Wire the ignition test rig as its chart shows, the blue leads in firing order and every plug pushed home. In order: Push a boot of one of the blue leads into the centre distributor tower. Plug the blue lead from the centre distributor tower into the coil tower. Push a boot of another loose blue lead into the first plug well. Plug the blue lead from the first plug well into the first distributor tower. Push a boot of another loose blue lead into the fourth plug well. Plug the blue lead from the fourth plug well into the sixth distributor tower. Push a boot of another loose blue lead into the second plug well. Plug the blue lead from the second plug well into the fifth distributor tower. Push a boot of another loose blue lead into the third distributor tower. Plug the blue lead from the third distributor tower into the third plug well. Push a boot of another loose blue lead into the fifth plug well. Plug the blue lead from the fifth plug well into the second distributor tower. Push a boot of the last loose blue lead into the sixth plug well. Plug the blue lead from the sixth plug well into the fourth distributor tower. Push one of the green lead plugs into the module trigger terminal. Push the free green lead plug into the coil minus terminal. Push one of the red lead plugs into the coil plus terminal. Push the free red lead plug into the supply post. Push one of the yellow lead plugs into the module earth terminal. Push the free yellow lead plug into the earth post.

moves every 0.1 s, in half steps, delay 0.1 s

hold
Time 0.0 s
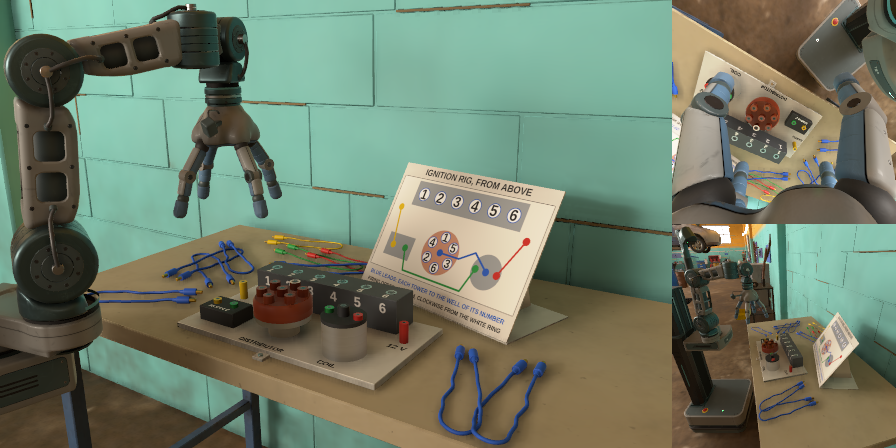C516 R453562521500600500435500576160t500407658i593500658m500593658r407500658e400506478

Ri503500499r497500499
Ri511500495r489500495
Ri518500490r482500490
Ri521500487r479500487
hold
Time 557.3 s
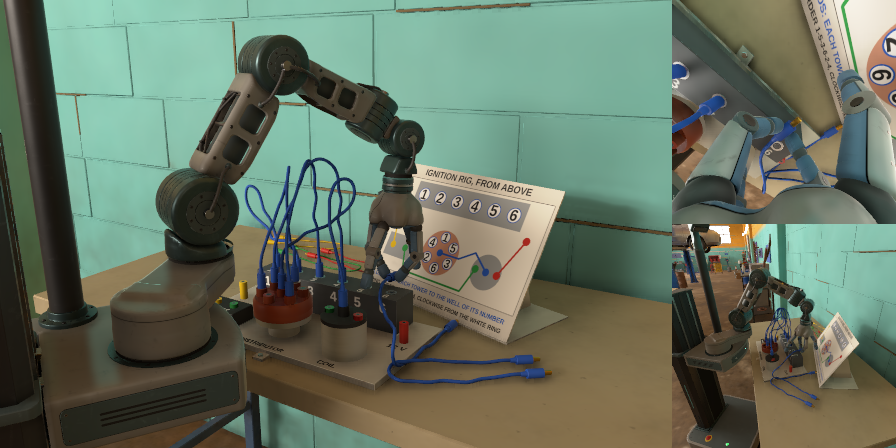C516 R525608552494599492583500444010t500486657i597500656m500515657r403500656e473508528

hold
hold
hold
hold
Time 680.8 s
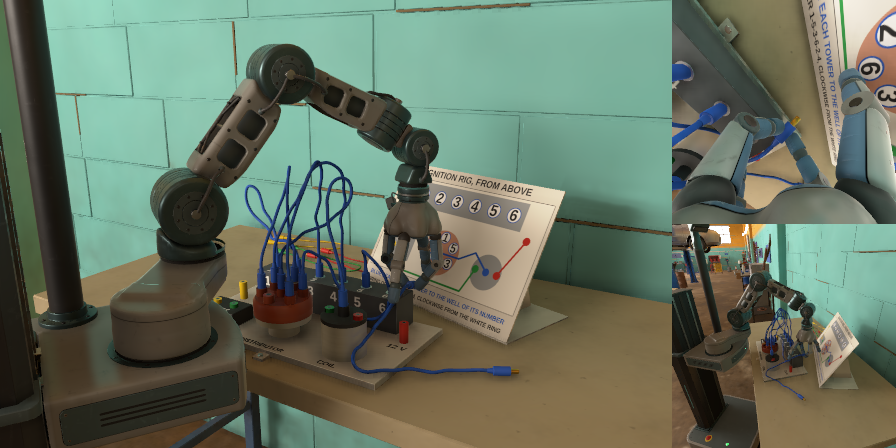C516 R533612548498600496591500458008t500488656i598500656m500516657r403500655e476512527

R496526496502500498500
R494528495504500498500
R494520495
hold
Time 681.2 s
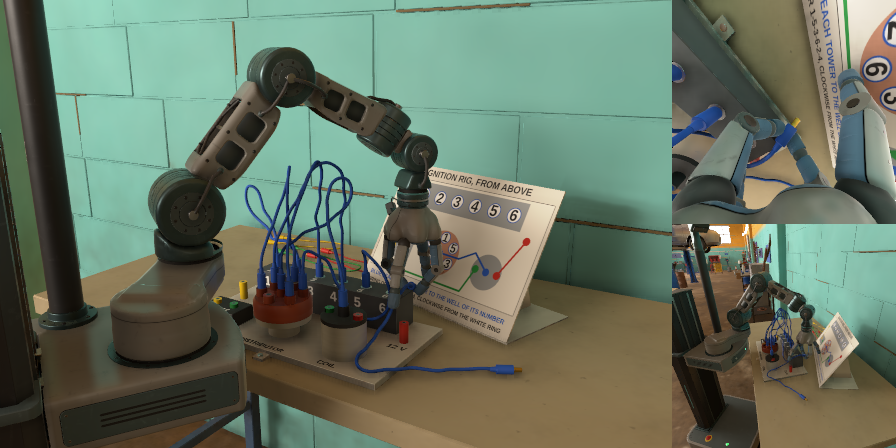C516 R533614548500600497591499458008t500489655i598500656m500516658r401500654e476513527

Ri501500499m500479485
Rm500480486r502500502
Ri500500499
Ri499500500
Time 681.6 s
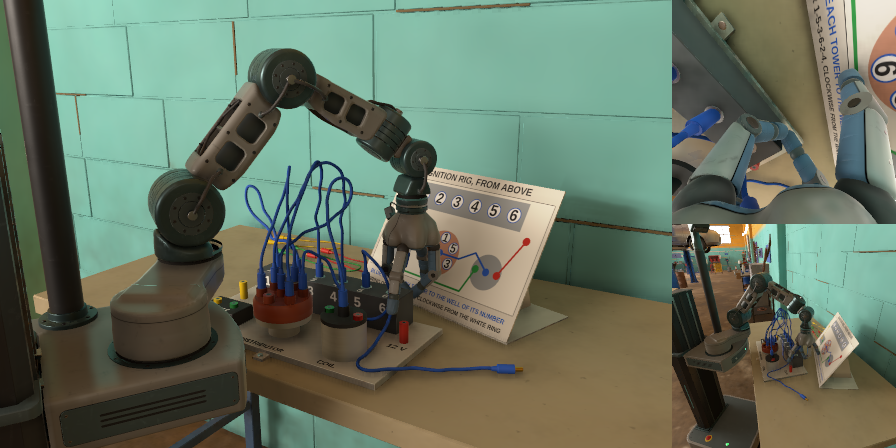C516 R533616548499600498591500458000t500494653i599500655m500507654r400500655e477513527

hold
Rr502500501
Rt500496505i526500483m500502504r476500483
hold
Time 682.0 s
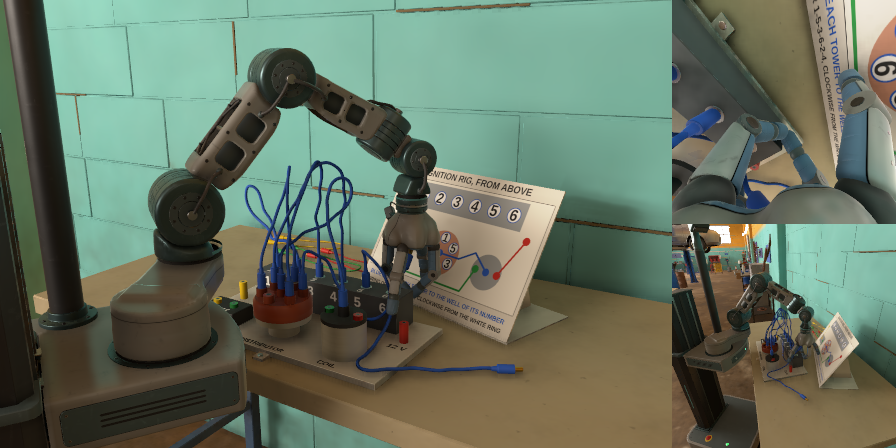C516 R533616548499600498591500458000t500494653i598500655m500507654r400500655e476513527

Rt500498504m500501503
Rt500502502m500496501
Rt500504500m500495500
Rt500505500i502500498m500494500
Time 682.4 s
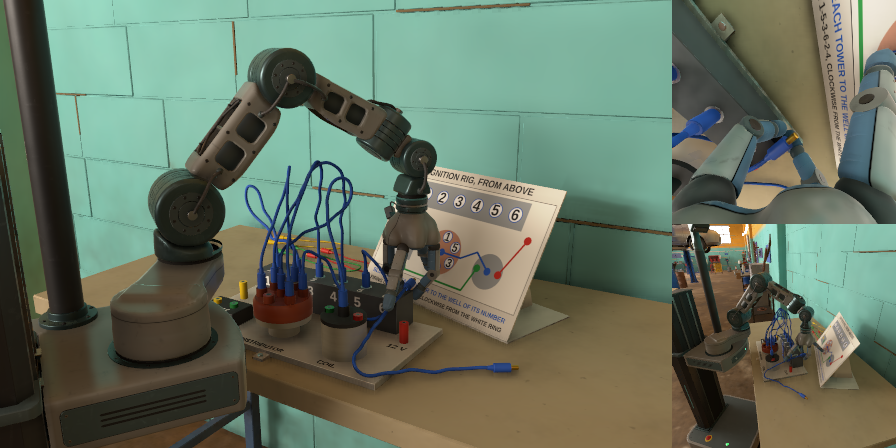C516 R533616548499600498591500458000t500492658i622500640m500509658r377500639e476513527

Rt500506499m500493499
Rt500502499i501500499m500495498
Rt500501498m500497497
Rt500501498m500497497
